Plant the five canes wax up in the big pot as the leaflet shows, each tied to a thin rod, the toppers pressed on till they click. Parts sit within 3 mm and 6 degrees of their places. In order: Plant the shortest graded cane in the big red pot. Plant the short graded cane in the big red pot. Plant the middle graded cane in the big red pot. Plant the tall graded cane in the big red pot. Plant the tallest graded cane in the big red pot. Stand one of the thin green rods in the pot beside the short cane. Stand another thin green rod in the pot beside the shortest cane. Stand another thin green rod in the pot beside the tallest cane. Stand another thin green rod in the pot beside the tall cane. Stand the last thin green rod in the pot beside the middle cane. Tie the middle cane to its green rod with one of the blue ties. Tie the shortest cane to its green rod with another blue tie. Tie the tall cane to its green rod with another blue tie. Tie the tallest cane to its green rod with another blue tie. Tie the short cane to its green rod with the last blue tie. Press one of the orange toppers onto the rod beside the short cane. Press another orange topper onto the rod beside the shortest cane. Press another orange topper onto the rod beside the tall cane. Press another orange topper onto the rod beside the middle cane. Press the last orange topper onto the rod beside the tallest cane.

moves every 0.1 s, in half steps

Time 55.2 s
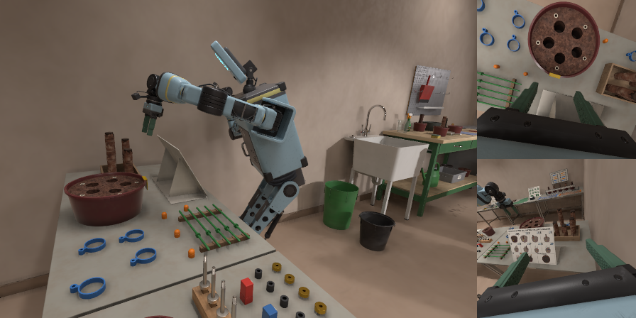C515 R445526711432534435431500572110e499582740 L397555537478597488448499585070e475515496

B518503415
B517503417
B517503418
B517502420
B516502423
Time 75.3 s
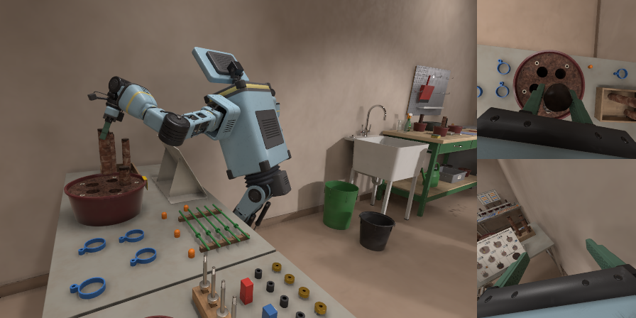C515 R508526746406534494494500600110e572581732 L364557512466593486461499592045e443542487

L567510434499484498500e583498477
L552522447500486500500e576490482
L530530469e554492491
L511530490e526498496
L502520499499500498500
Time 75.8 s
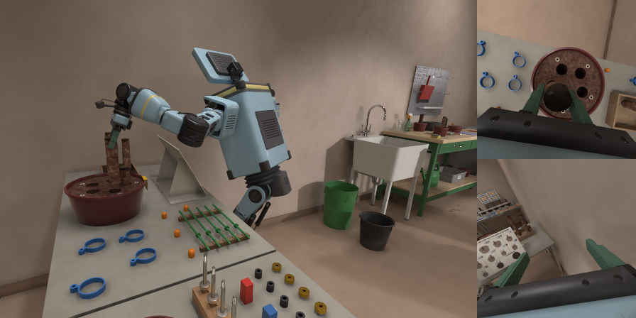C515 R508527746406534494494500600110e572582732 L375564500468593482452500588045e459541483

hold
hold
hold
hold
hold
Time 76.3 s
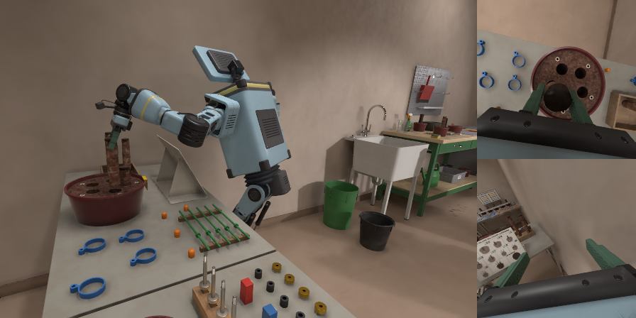C515 R508526746406534494494500600110e572581731 L375564500468593483452500588045e460541483

Re501502510 L498506501e499512503
L498512501
L499514498
L499510498
L500524500
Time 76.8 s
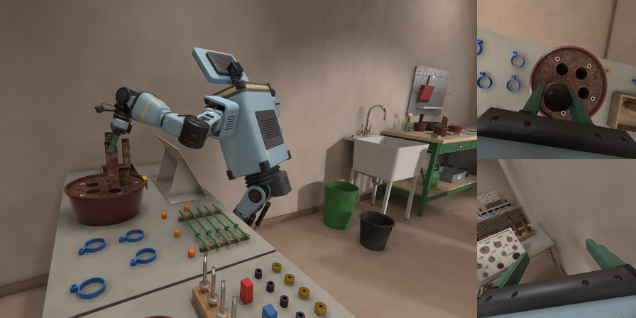C515 R508526746406534494494500600110e572582732 L375568500468593483452500588045e460542483

L500530500
L500530500
L502526499
L502514499
hold
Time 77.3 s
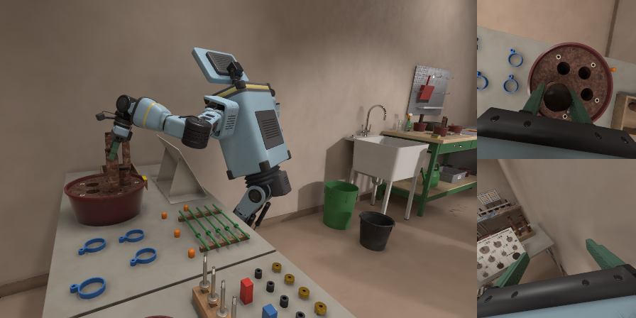C515 R508526746406534494494500600110e572582732 L375574500468593483452500588045e462542482

hold
L501516502e504512501
Re500500500 L500536500
L500554500e508506499
L500558500e508504499
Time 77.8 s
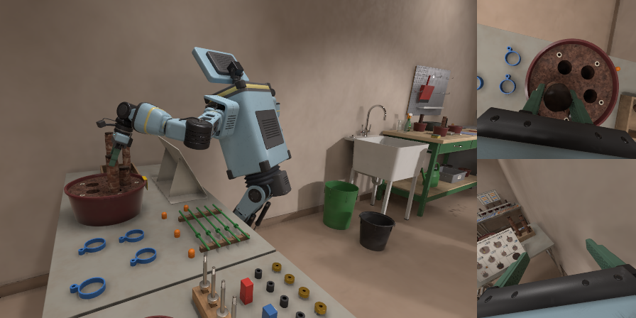C515 R508526746406534494494500600110e572581732 L375583500468593483452500588045e464543482

L501558502e506508500
L503538501e504504501
L502524499e506506500
L502520499
hold
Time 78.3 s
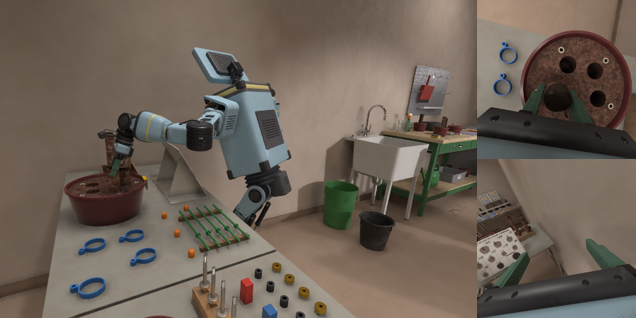C515 R509526746406534494494500600110e572582732 L375591500468593482452500588045e465545483

hold
L498506501
hold
L500508500500500500519
hold
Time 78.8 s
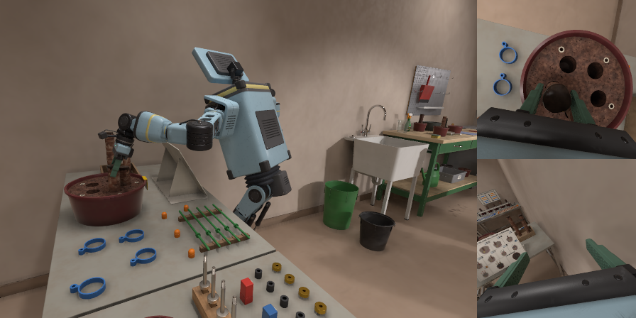C515 R508526746406534494494500600110e572582732 L375592500468593482452501588058e465545483

hold
hold
L500494500
L500476500
L499454503
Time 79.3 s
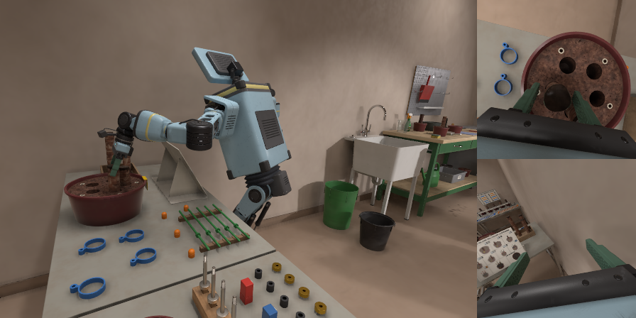C515 R508526746406534494494500600110e572582732 L375589500468593482452500588064e465545482

L499428515502502499500e484494501
L495416531500504500500e470496504
L491440564500506500500
L489472596499510498504
L487490609500512500500
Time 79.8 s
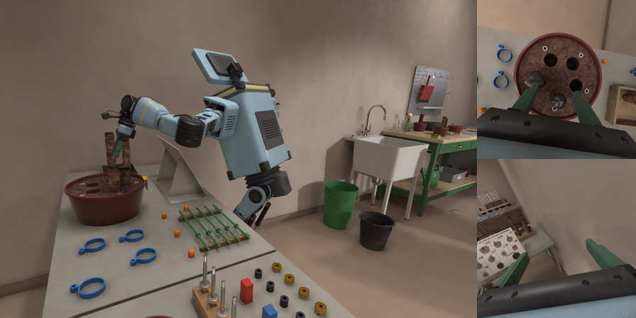C515 R508526746406534494494500600110e573582733 L373574516467593484458500591068e456542483

L486498612500512500500
L488498613500510500500
L488498613500512500500
L488498611500512500500
L486498612500512500500
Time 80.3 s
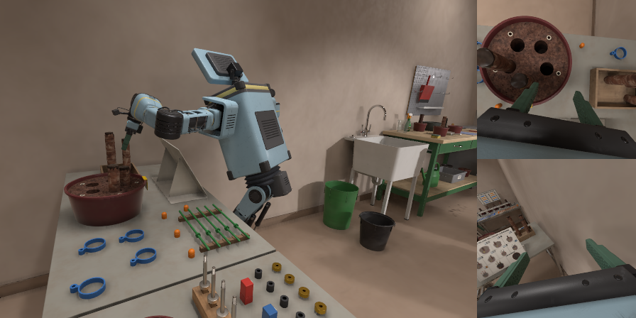C515 R508526746406534494494500600110e572582733 L370574546465593487467501594068e436537490

L481498611500512500500
L477498610502512499500e412480558
L472496610502512499500e412474564
L468496609500512500500e416474571
L463498607500512500500e423478580
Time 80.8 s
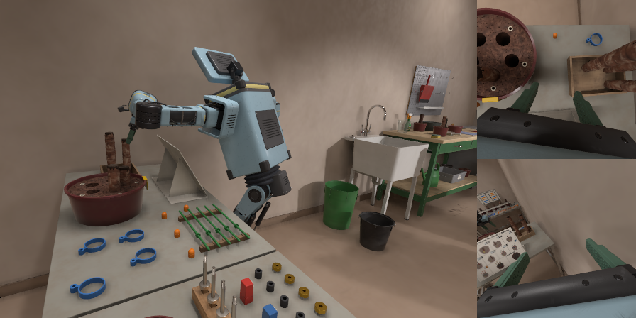C515 R508526746406535494494500600110e572582732 L363573576464593491478501597068e412531506

L460498605500512500500e430482582
L457496602501512502500
L451498602501512502500
L449494601501512502500
L446498599500512500500
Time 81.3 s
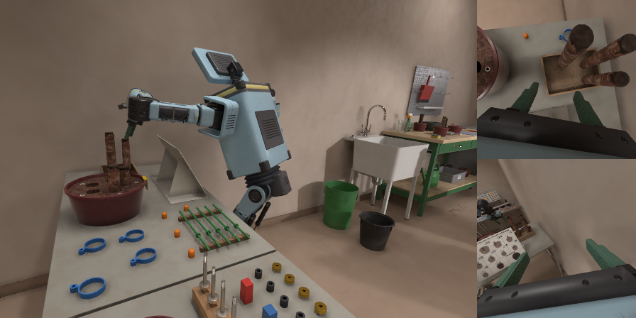C515 R508526746406534494494500600110e572582732 L351572603463593495488501599068e396527530

L445496598500512500500
L443498598501512502504
L443496598503512501500e478492595
L445498596503512501500e483492602
L447500589501510502500
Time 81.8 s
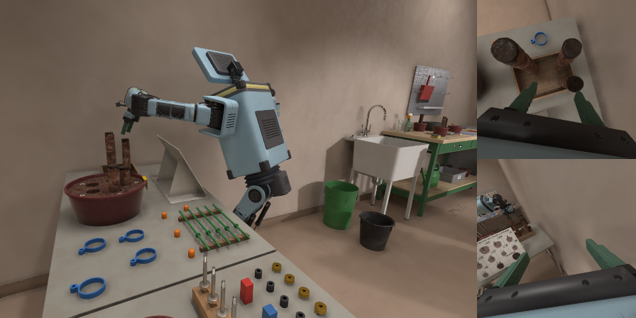C515 R508526746406534494494500600110e572581732 L337572630463593499499501600072e389525557

L455510575501510502500
L472520549
L486526521
L494520502500502500503
L497508499500502500503
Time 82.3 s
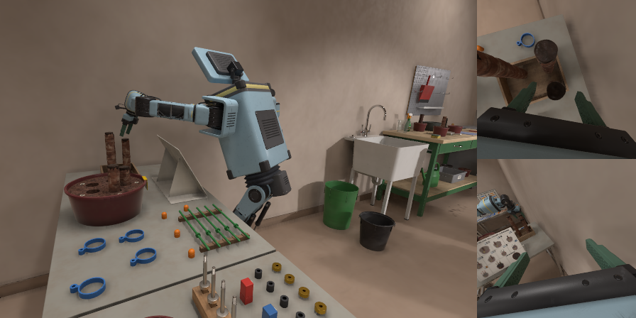C515 R508526746406534494494500600110e572582732 L332576639463593500503501600075e388528570

L500500500501500502494
hold
L499500498500500500500
hold
hold
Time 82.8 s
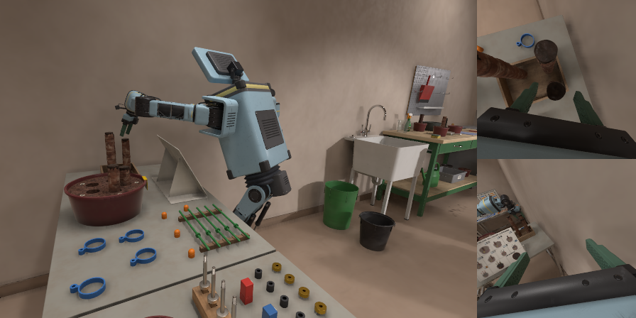C515 R508526746406534494494500600110e572582732 L332576639463593501503500600069e388528570

hold
L499518503
L497538503
L499556503
L498560501
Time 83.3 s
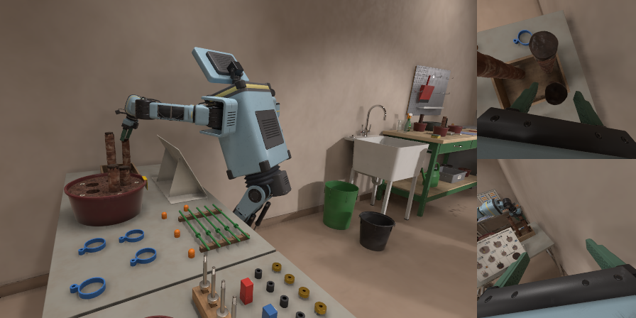C515 R508526746406534494494500600110e572582732 L331583639463593501503500600069e388531570

L500552500
L500536500
L501518502
hold
L500500500
L500500500500500500460
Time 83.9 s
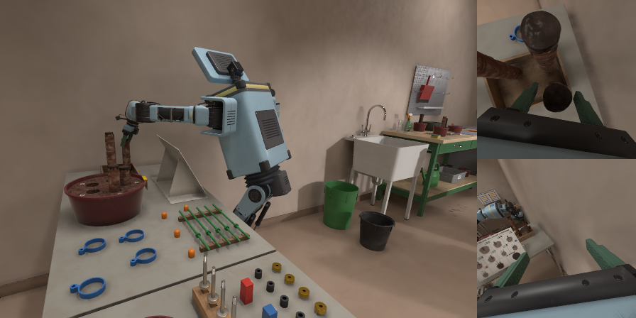C515 R508526746406534494494500600110e572582732 L331592639463593501503500600069e388535571

L500500500500500500460
L500500500500500500460
L500500500500500500460
L500500500500500500490
L500500500500500500490
L500496500500500500490
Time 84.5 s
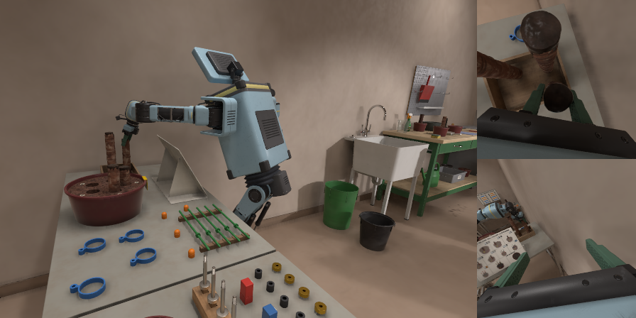C515 R508526746406534494494500600110e572582732 L331592639463593501503500600045e388535571

L500480500
L500458500
L500430500
L502410499
L501398502
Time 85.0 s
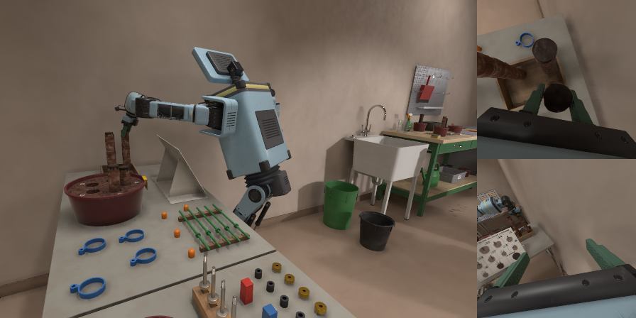C515 R508526746406534494494500600110e572582732 L331579639463593500503501600045e388529570

L501400502
L501408502
L500420500
L500440500
L501460497
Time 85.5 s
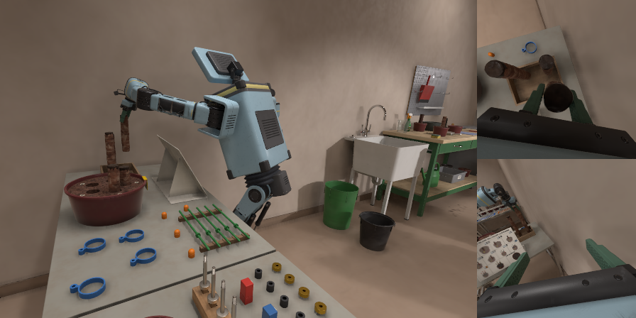C515 R508526746406534494494500600110e572582732 L331556639463593501503501600045e389519573

L512480486
L526492469
L544498448
L558496439
L571484460500506500500e508488432
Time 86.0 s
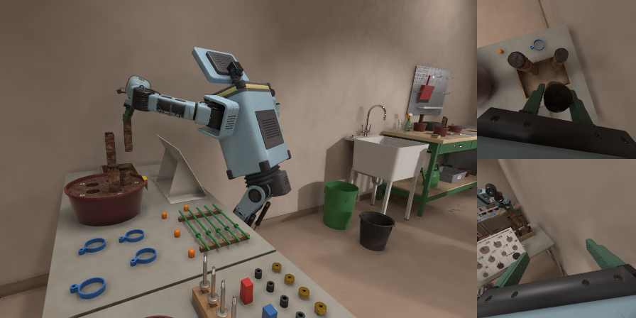C515 R508526746406534494494500600110e572582732 L341554628462593501503500600045e389518559

L577472496499510498500
L570460540499514498500
L558458568500516500500
L547460573500516500500
L539466563500512500500
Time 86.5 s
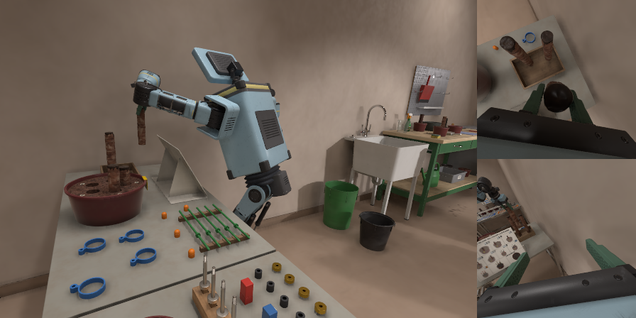C515 R508526746406534494494500600110e572582732 L358544640463593505516501599045e391513562

L532472546500510500500
L521480531
L509490514
L503498503500502500500
L500500500
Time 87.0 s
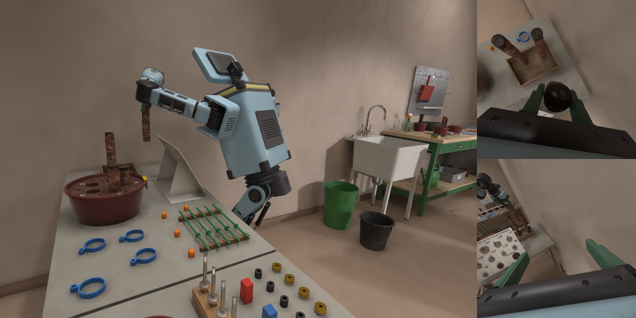C515 R508526746406534494494500600110e572582732 L361541646464593507520501598045e391510568

hold
B500500501
B501503506
B503507516
B504512528
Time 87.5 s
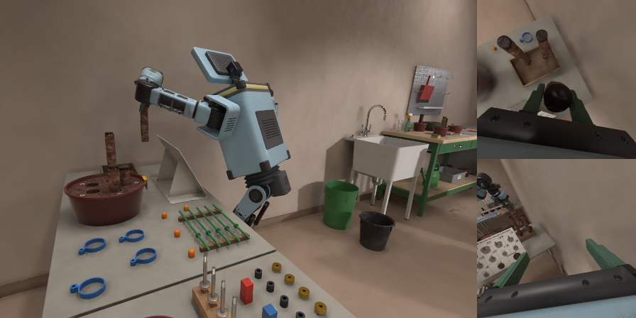C515 R503526745406534491491500600110e569582733 L359541640463593505517501598045e391510565

B506518539
B507523549
B509526558
B510529566
B510532571
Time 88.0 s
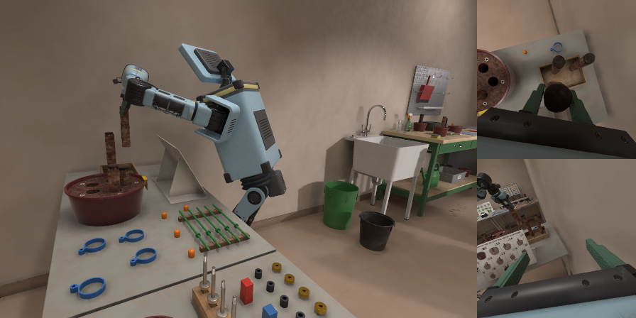C515 R465526730410534472470500595110e535582732 L346541597463593498496501600045e393510533

B510535576
B511535578
B511536579
B511536578
B510534575
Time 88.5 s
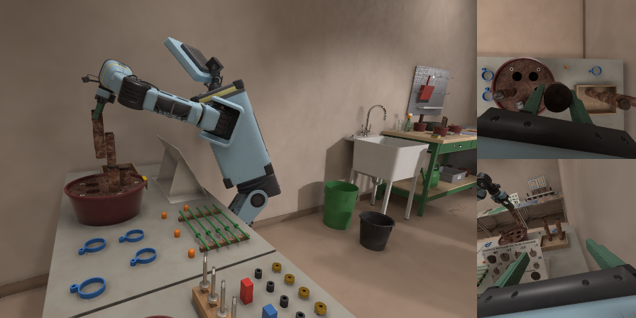C515 R420526696422534448444500583110e487582718 L343541535465593488468501595045e407510487

B509532571
B509529565
B508525557
B507521547
B506516537
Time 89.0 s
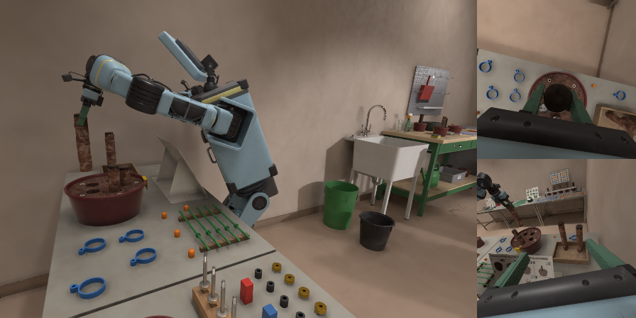C515 R395526665434535433429500570110e452582698 L353541492468593481450501586045e427510455

B504511526
B502506514
hold
hold
hold
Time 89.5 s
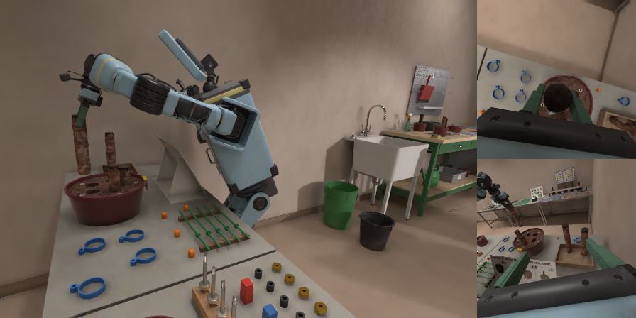C515 R390526658438534430425500566110e445582693 L357541483469593479445501584045e433510449

hold
hold
hold
hold
hold
L498506513500502500500
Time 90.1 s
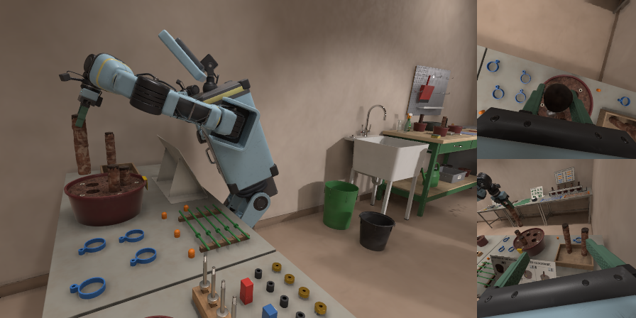C515 R390526658438534430425500566110e445582693 L357541483469593479445501584045e433510449

L497516528500504500500
L495530548500508500500
L494538559500510500500
L495546548500508500500
L498550532502506499500
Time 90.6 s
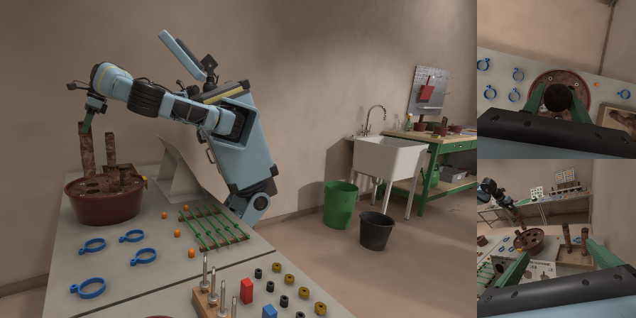C515 R390526658438534430425500566110e445582693 L355550494468593481451501587045e428514452

L501542515
L503530503
L502512499
L502504499
hold
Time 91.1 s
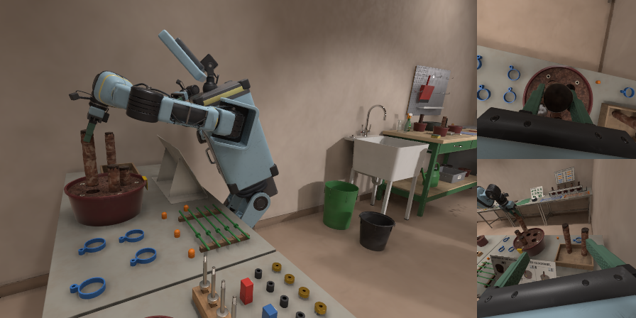C515 R390526658438534430425500566110e445582693 L355557496468593482452500588045e428517452

hold
L500506500
L498514501
L498518501
L499516503
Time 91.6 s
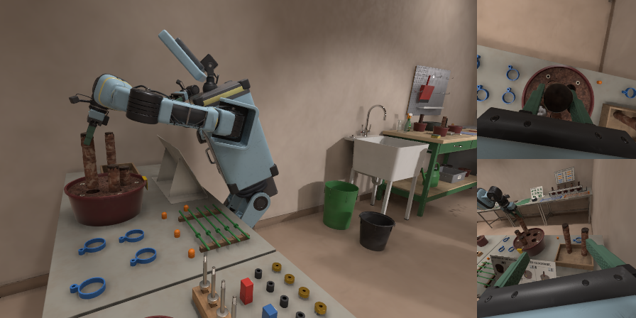C515 R390526658438534430425500566110e445582693 L355560496468593482452500588045e427519452

L501520502
L500528500
L500530500
L500526500
L500514500
